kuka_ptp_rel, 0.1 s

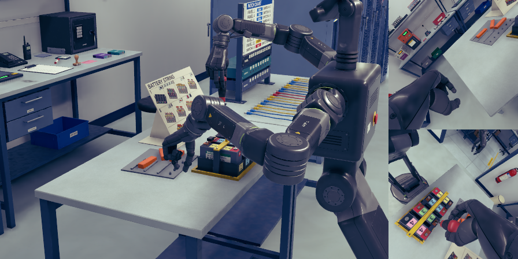R joints 112 40 -98 75 121 -91 -60, 494 -223 310, 4 -31 -95, -11 95 -31, 27, tips 15 25 125, 24 66 125, 7 68 127, -10 40 66, -22 39 60. L joints 134 96 -127 128 76 -65 26, 367 372 201, 0 0 -100, -99 17 0, 6, tips 16 -32 124, 16 -62 126, 6 -43 74, -10 -40 66, -22 -39 59. Torso joints 374. Base. Camera -306 1658 792, 42 -85 -31, -90 -44 0

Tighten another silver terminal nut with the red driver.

R: PTP_REL {A1 1.71, A2 0.96, A3 -2.21, A4 2.26, A5 -1.75, A6 3.54, A7 11.81}
R: GRIP(11.0)
R: SET_thumb({thumb_x 0.8, thumb_y 13.1, thumb_z -4.3})
R: SET_index({index_x -0.9, index_y -6.4, index_z -1.9})
R: SET_middle({middle_x -0.4, middle_y -6.6, middle_z -2.1})
R: SET_ring({ring_x 0.0, ring_y 0.0, ring_z -1.6})
R: SET_little({little_x 0.4, little_y 0.0, little_z -1.0})
L: PTP_REL {A1 -0.04, A2 0.02, A3 -0.05, A4 -0.01, A5 -0.05, A6 0.07, A7 -0.01}
L: GRIP(6.2)
